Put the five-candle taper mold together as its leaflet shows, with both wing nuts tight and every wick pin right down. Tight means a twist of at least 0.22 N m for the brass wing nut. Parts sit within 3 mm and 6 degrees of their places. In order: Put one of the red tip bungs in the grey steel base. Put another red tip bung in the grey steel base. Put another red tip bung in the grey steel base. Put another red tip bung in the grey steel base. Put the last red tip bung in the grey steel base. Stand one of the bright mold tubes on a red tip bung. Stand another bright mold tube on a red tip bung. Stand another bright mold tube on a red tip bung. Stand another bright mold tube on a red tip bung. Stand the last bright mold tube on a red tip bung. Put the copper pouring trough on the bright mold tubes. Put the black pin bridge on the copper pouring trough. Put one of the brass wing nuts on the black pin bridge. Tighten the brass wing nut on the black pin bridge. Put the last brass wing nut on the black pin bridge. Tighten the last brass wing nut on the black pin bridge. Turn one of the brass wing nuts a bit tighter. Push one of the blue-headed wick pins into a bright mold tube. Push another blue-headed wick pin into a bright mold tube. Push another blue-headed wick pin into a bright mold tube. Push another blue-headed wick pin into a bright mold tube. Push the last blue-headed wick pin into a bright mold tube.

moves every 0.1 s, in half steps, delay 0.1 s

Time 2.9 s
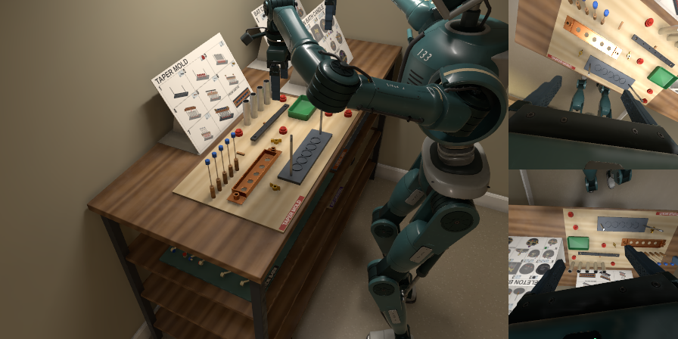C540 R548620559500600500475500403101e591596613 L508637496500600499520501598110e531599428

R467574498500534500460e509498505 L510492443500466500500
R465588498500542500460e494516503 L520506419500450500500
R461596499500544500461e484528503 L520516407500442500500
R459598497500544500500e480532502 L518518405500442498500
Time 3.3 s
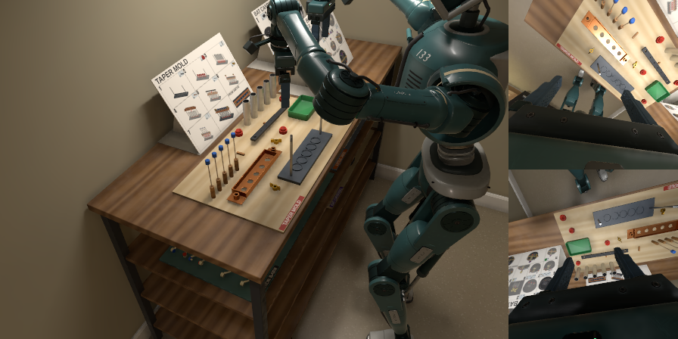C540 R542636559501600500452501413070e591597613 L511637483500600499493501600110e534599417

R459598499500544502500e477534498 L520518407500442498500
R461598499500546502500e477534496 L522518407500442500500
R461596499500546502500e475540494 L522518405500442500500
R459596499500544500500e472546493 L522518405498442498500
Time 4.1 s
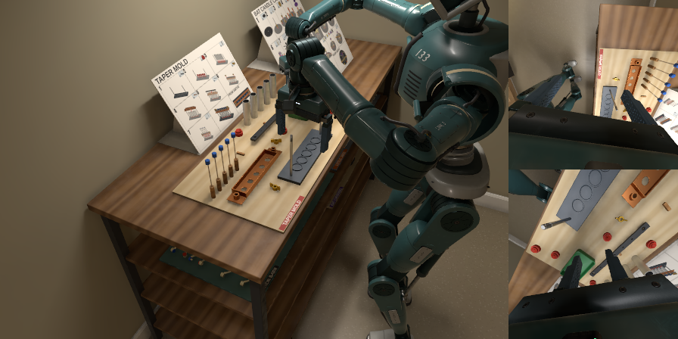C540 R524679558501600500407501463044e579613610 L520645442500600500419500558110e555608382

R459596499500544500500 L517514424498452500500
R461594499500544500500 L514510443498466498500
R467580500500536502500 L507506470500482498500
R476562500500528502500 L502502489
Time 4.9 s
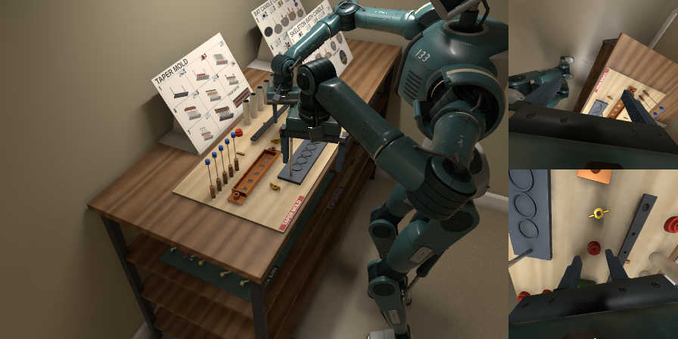C540 R513706558500600500400500505044e570628602 L524648427501600500404501529110e568615371

R498500500
R498512500
R498524500
R500536500
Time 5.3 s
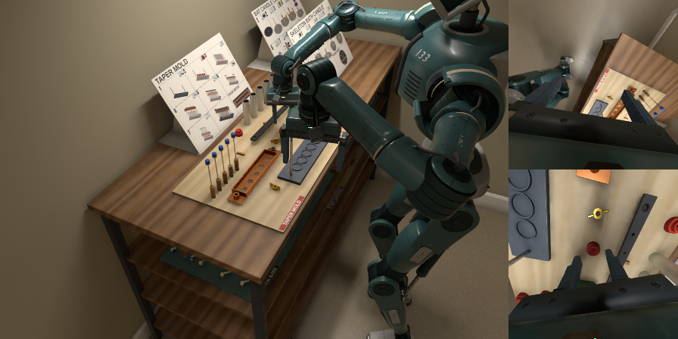C540 R513708558500600500400500505044e570630602 L524648427501600500404501529110e568615371

R500542500
R500534500
R500520500
R500508500
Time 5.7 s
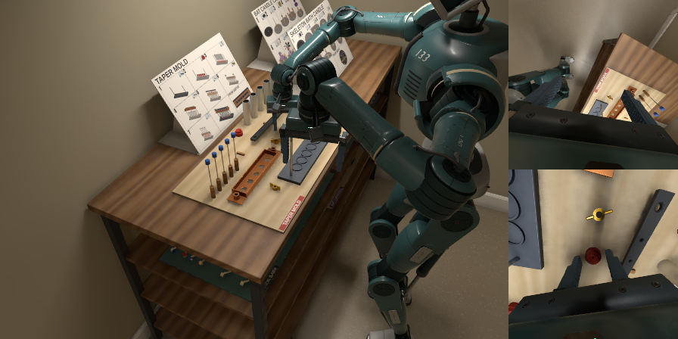C540 R513715558500600500400500504044e569633601 L524648427501600500404501529110e568615371

hold
hold
R500500500500500500474
hold
hold
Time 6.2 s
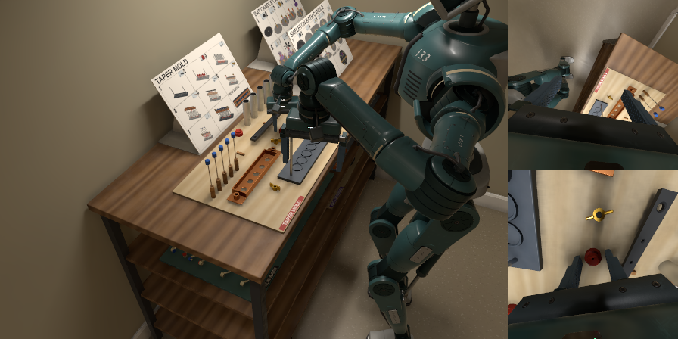C540 R513715558500600500400500504038e569633600 L524648427501600500404501529110e568615371

hold
hold
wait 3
R500492500
R500484498
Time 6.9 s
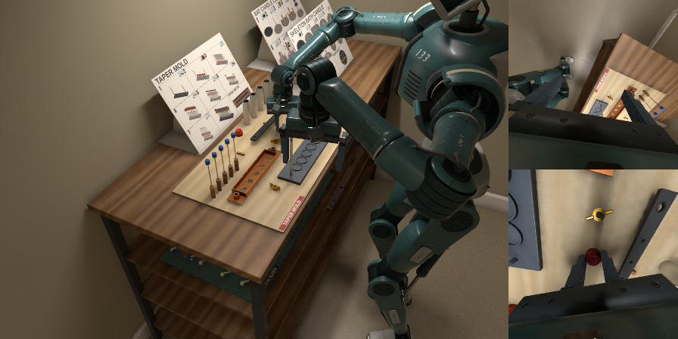C540 R513715558500600500400500504028e569633600 L524648427501600500404501529110e568615371

R501468486500506500500e498478500
R504458467500512500500e490472492
R509460437500522500500
R513470412500532500500
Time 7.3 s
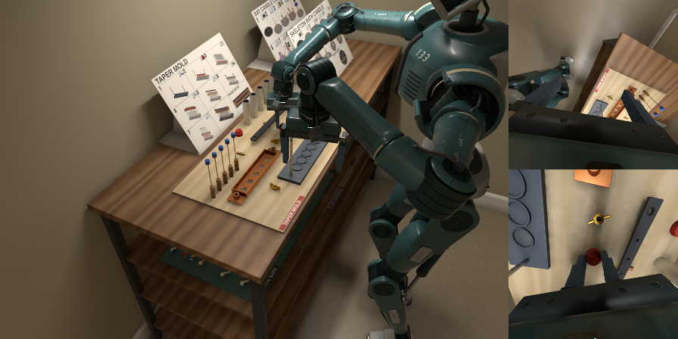C540 R513709555500600500400500509028e569630600 L524648427501600500404501529110e568615371

R517480400500536500500
R516486398500538500500
R516494398500538500500
R516502398498538500500
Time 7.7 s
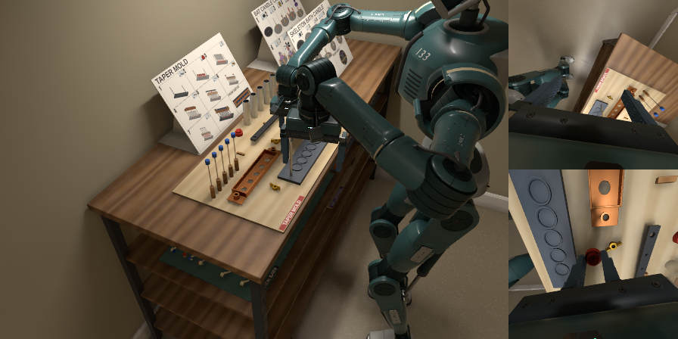C540 R517704531500600501407499538028e560628587 L524648427501600500404501529110e568615371

R516512398498538500500
R515520402500536500500
R512520417500530500500
R509516437500524500500
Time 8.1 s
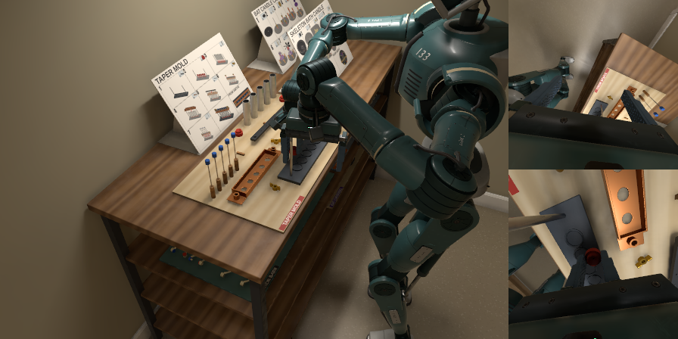C540 R521707510500600500421500561028e555632572 L524648427501600500404501529110e568615371

R506510466498514500500
hold
hold
hold
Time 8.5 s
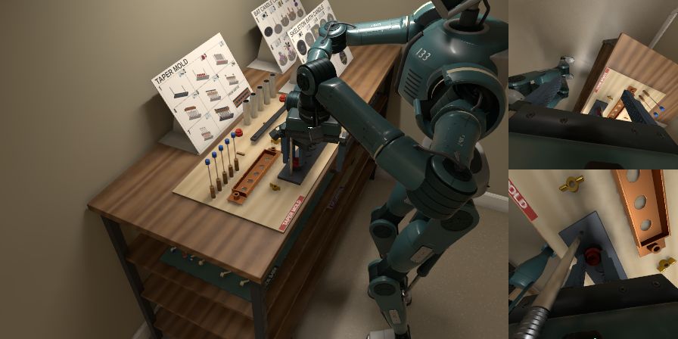C540 R522709504500600500427500568028e554633569 L524648427501600500404501529110e568615371

R500506500
R498512502502500500500
R498514502
R500510500
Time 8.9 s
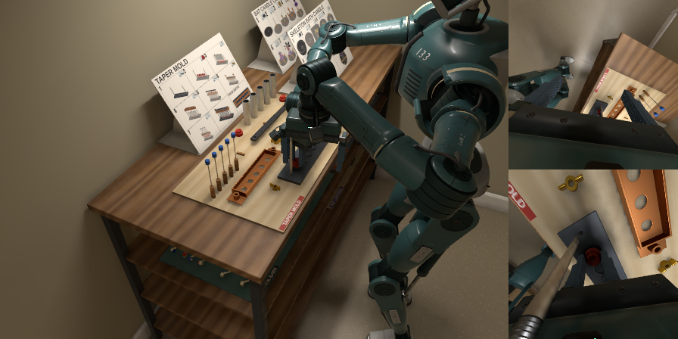C540 R522710504500600500426500568028e554634569 L524648427501600500404501529110e568615371

R500508500
R500506500
R500506500
R500508500
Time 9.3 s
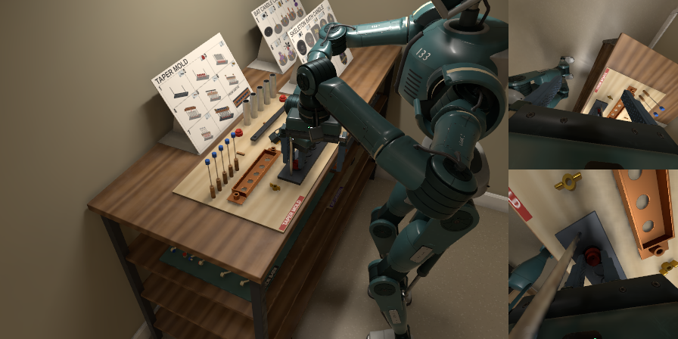C540 R522712504500600501426499568028e554635568 L524648427501600500404501529110e568615371

hold
hold
hold
R500508500500500500500
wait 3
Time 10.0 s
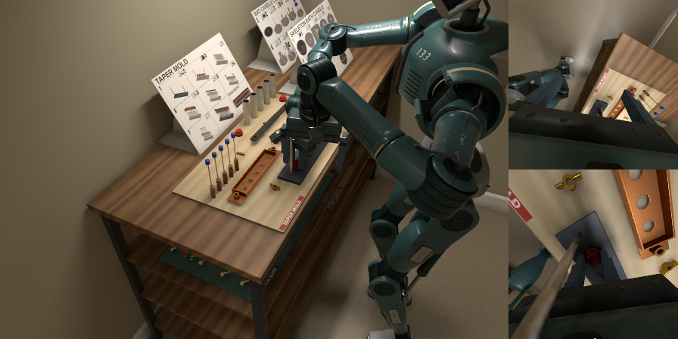C540 R522712504499600501426499568028e554635568 L524648427501600500404501529110e568615371

R500506502500494500500
R500506502500490500500
R498506500500498500500
R498506500500508500500
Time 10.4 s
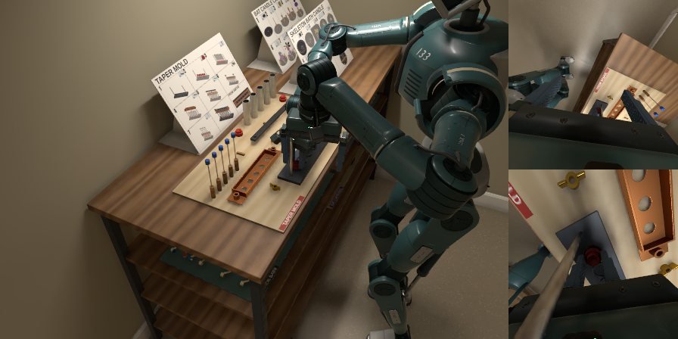C540 R522712504499600501424499565028e554635568 L524648427501600500404501529110e568615371

hold
hold
R498506502500490500500
R500502502500480502500
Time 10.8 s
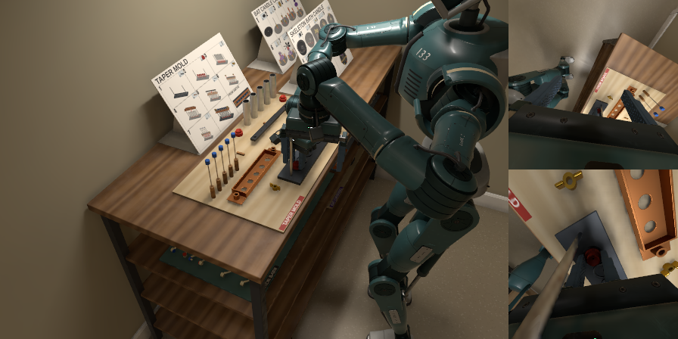C540 R522712504499600501426499567028e554635568 L524648427501600500404501529110e568615371

R500502502500494502500
R500502502500514500500
R500502500500514500500
R500502500502506500500
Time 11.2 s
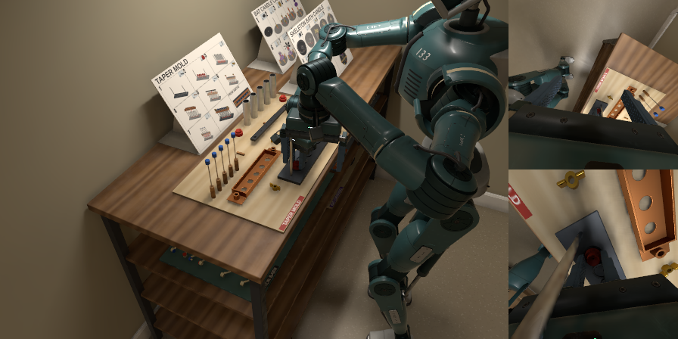C540 R522712504499600500425499567028e554635569 L524648427501600500404501529110e568615371

hold
hold
R500502500500500500514
R500502500500500500512
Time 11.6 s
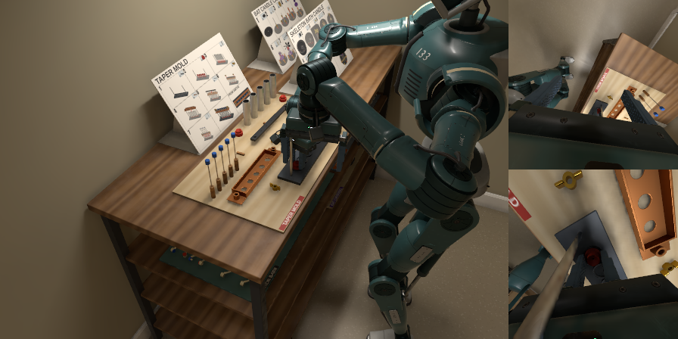C540 R522712504499600501426498567028e554635568 L524648427501600500404501529110e568615371

Re498494498
hold
R500484500
R500458500
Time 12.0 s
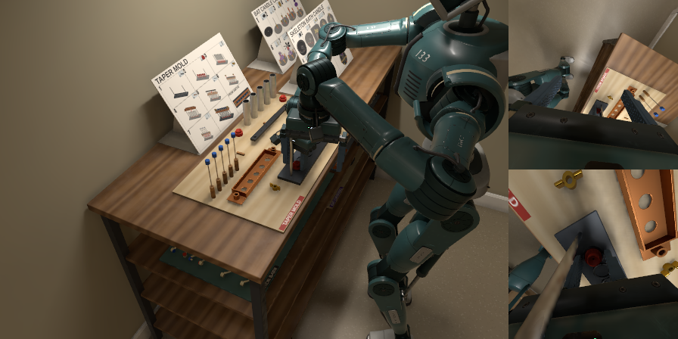C540 R522712504499600501426498567040e554634568 L524648427501600500404501529110e568615371

R502432510
R508414521
R517408536500500500504
R525412550
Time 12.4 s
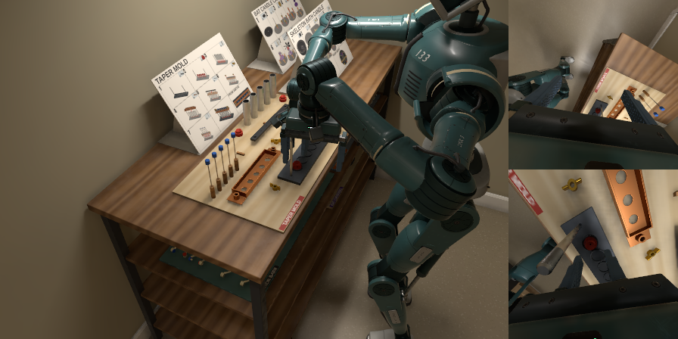C540 R523697507498600501426498567040e554627572 L524648427501600500404501529110e568615371

R529416562
R530420566
R531426570
R534436575500500498500
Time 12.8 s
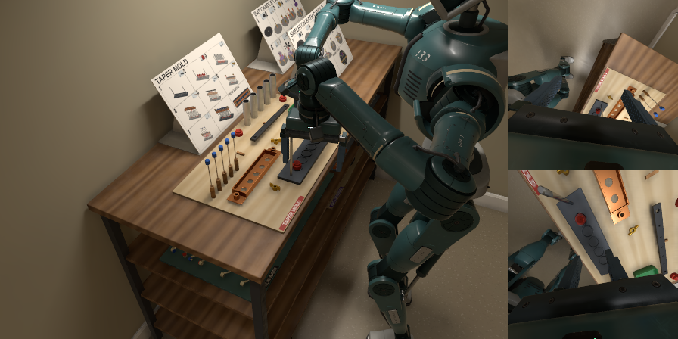C540 R529679520498600501426498567044e560616586 L524648427501600500404501529110e568615371

R539450582
R542464590e564480576
R543480596
R544498598
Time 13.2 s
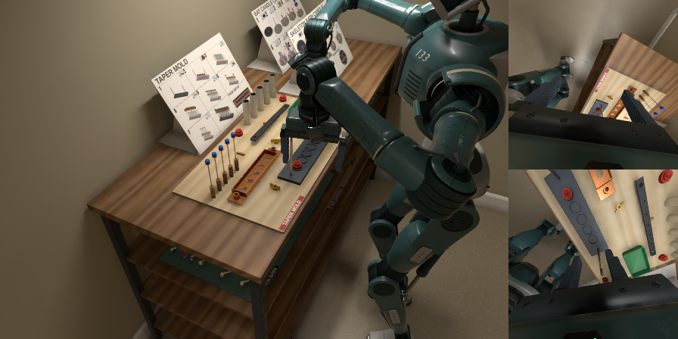C540 R537668539498600501426498568044e572611603 L524648427501600500404501529110e568615371

R545514596
R543530594500500498500
R540546588
R537560581
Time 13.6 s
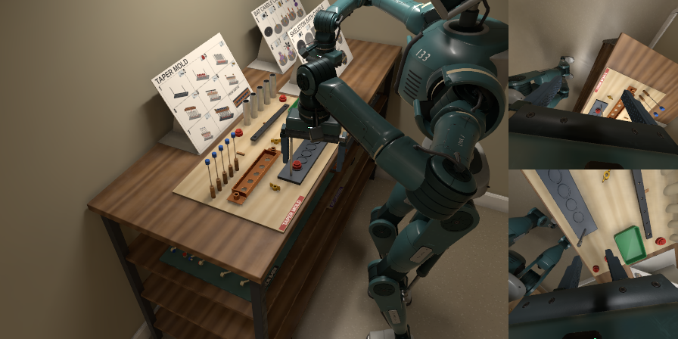C540 R547673559499600500426499567044e590614618 L524648427501600500404501529110e568615371

R533570571
R530578566e565526525
R529582562
R527582560
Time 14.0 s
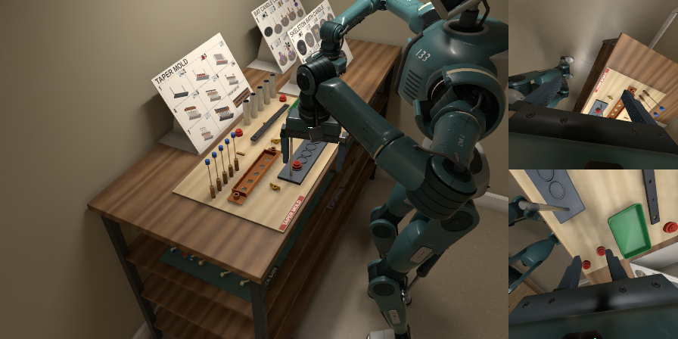C540 R554688575499600500426500567044e607621626 L524648427501600500404501529110e568615371

R523578551
R516568534500502500500
R507546517
R501520506500500500500
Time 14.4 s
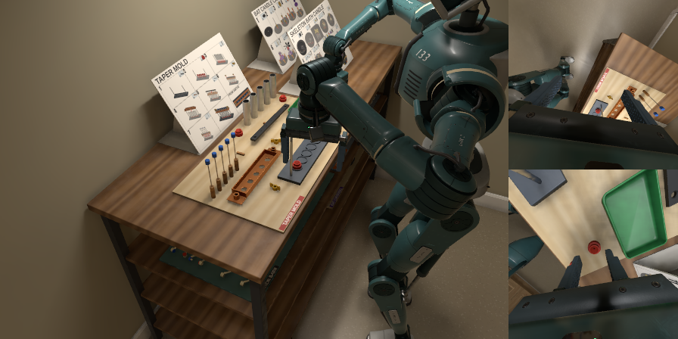C540 R558704584500600500427500568044e616626628 L524648427501600500404501529110e568615371

hold
hold
R500512500
R500526500
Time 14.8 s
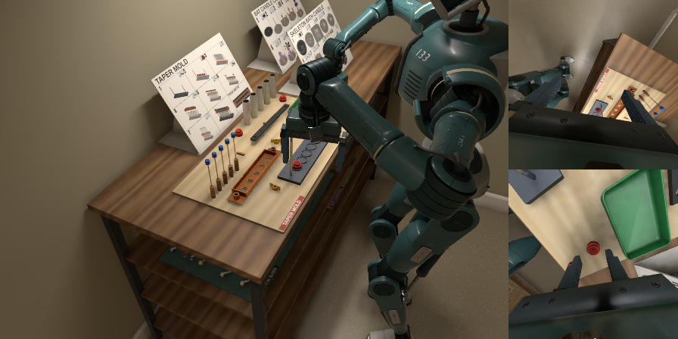C540 R558706585499600500426500568044e616627628 L524648427501600500404501529110e568615371

R500538500
R498542500
R500534500
R500520500500500500500
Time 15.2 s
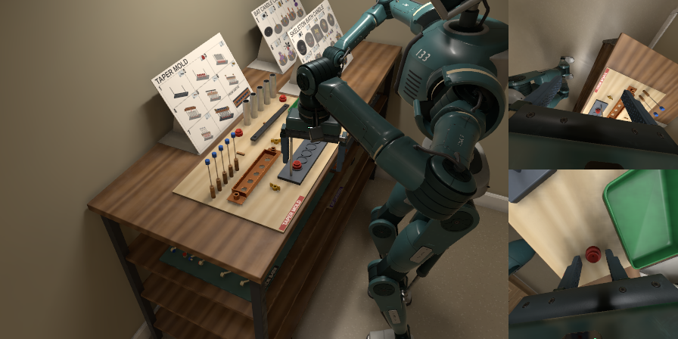C540 R558714585500600500426500568044e614629628 L524648427501600500404501529110e568615371

R500508500
hold
hold
R500500500500500500474
hold
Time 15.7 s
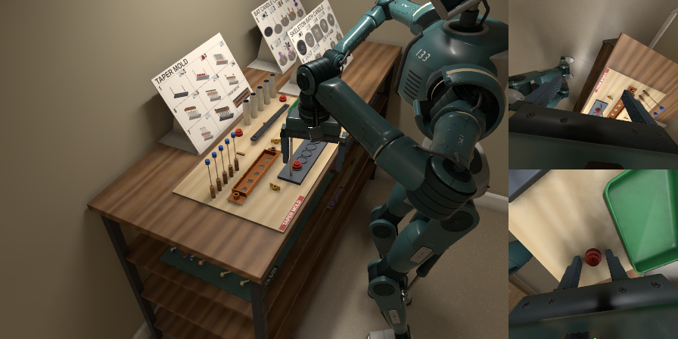C540 R558716585500600500426500568044e613630627 L524648427501600500404501529110e568615371

hold
hold
hold
hold
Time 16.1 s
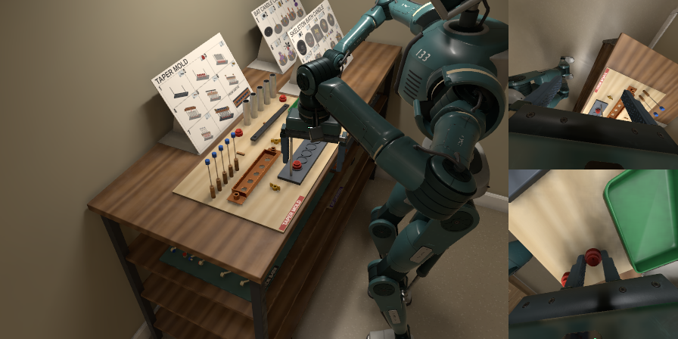C540 R558716585500600500426500568029e613630627 L524648427501600500404501529110e568615371

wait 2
R500492500
R500480500
R500454500
R500430498e513474504
R499412496e515468505
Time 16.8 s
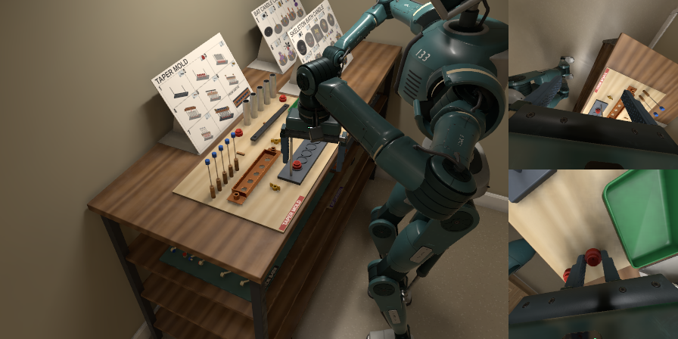C540 R558711584500600500426500568029e614629628 L524648427501600500404501529110e568615371

R496404491
R490404475
R483408460
R476414447
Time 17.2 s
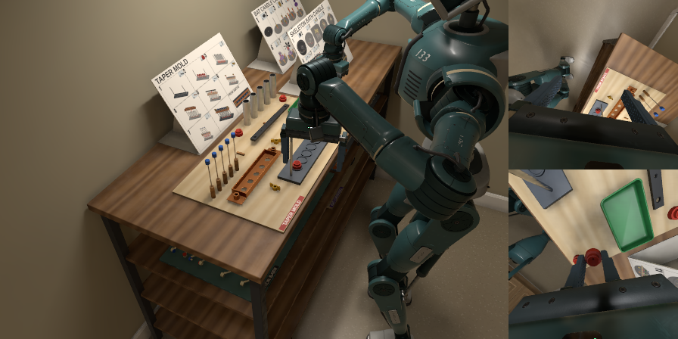C540 R556688581500600500426500568029e614621628 L524648427501600500404501529110e568615371

R473420438
R469430430e428460474
R466440425
R461460416
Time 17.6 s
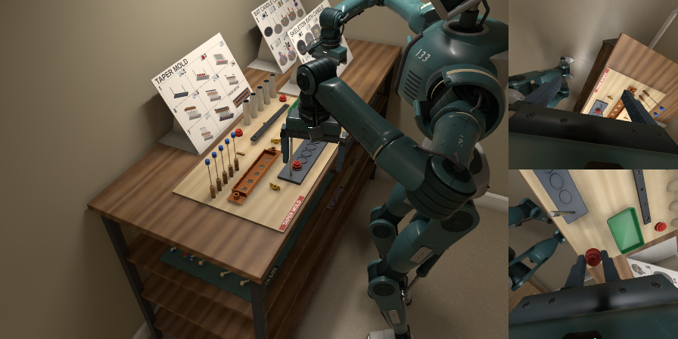C540 R551673569500600500426500568029e603616624 L524648427501600500404501529110e568615371

R457480408
R459502406
R459518408
R460536414
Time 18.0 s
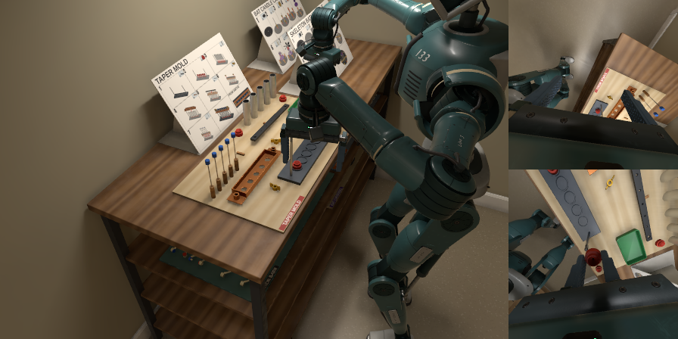C540 R543668550500600500427500568029e583611613 L524648427501600500404501529110e568615371

R463550419e431514433
R467566427
R470576434
R473584442
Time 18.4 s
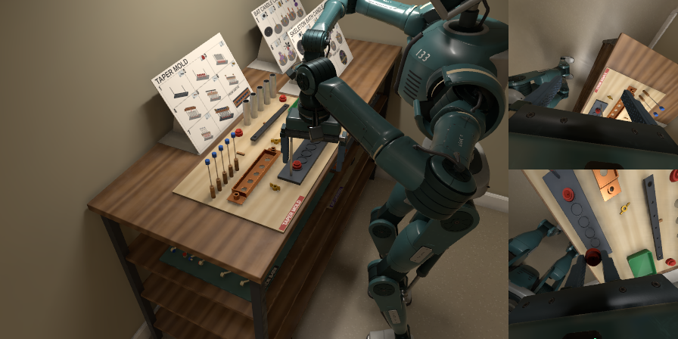C540 R535678532500600500427500568029e568614599 L524648427501600500404501529110e568615371

R475588450
R475590452
R477588453
R481576461
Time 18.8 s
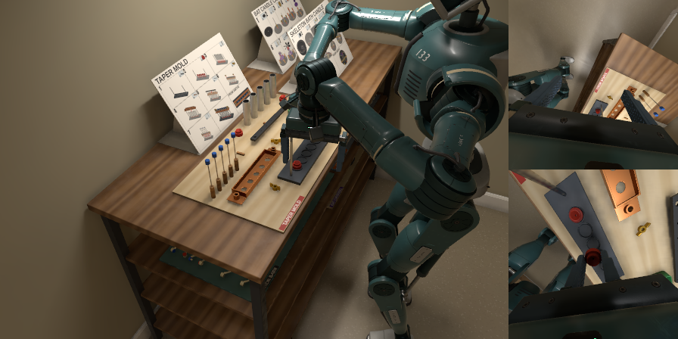C540 R530696519501600500427500568029e560625586 L524648427501600500404501529110e568615371

R485558470
R491532485
hold
hold
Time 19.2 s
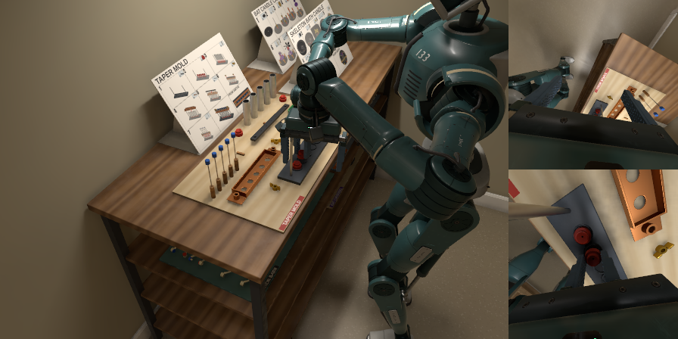C540 R526709512500600500426500568029e557632578 L524648427501600500404501529110e568615371

hold
R500506502
R500512502500500498500
R500514502
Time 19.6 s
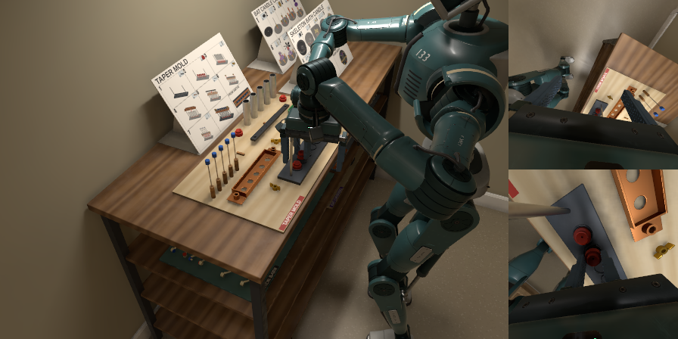C540 R527710513500600500426500568029e557633579 L524648427501600500404501529110e568615371

R500510500
R500508500
R500506500
R500506500
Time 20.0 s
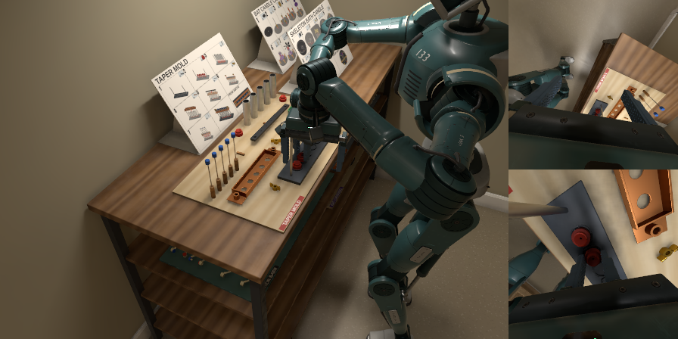C540 R526712513501600500426501568029e557634578 L524648427501600500404501529110e568615371

R500508500
hold
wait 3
R500508500
hold
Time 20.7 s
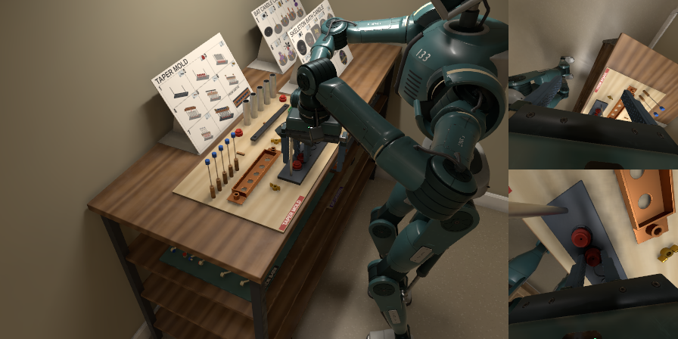C540 R527712513500600500426500568029e557634578 L524648427501600500404501529110e568615371

hold
R500502500500500500514
R500502500500500500511
hold
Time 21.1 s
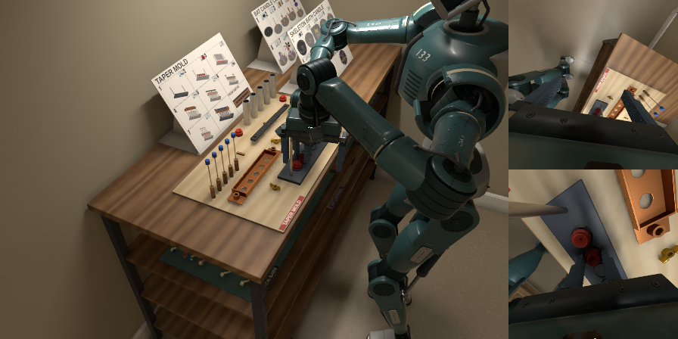C540 R527713513501600500426501568036e557635578 L524648427501600500404501529110e568615371

hold
R500494500
R500470500
R500442502
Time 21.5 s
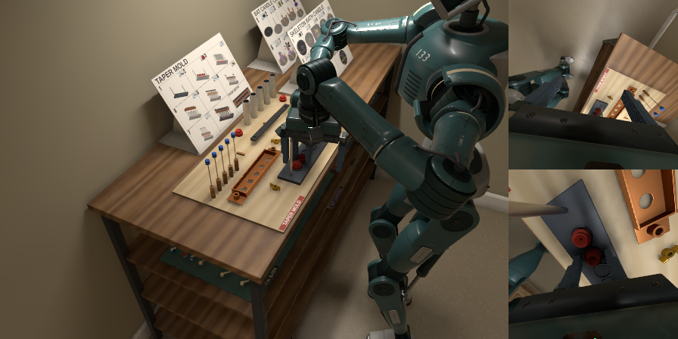C540 R527712513501600500426501568043e557635578 L524648427501600500404501529110e568615371

R509418515
R519406529500500500504e513440540
R532406543
R540412554
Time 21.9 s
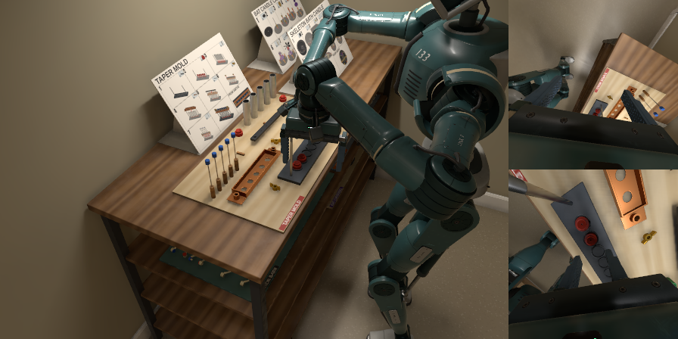C540 R529694517500600500426500568044e558625584 L524648427501600500404501529110e568615371

R543416559
R546420563
R553434572
R559450579
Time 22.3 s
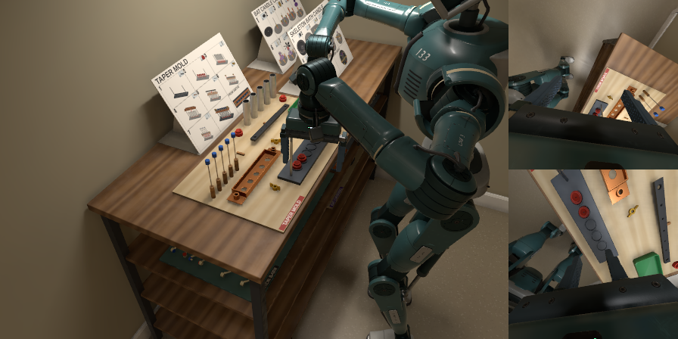C540 R539676530500600499426500568044e567615598 L524648427501600500404501529110e568615371

R562470584
R564488588
R567508590e600506570
R564526588502500500500
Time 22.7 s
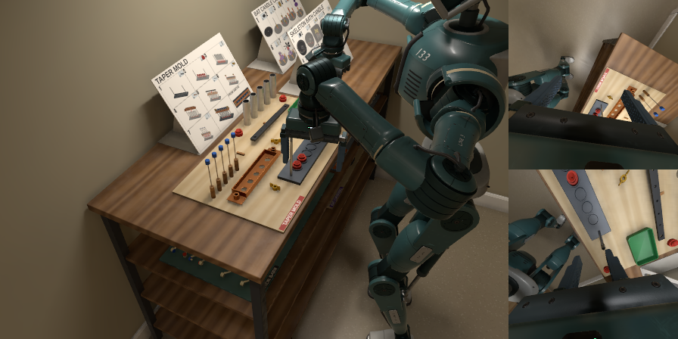C540 R554671551500600499426500568044e590613618 L524648427501600500404501529110e568615371

R559544583
R556560577
R551574568
R545582559
